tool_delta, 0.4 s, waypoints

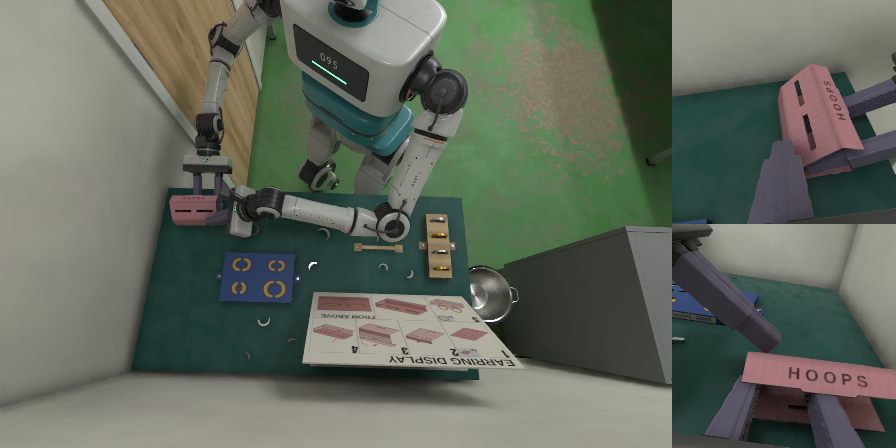R -369 875 304, -3 35 -94, -100 0 3, 44. L -345 850 269, -78 63 2, 2 0 100, 0. Base. Camera 892, 2 96 29, 100 -2 0

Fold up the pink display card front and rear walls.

R492501503500497500500 L503504503502499498501 B500500500
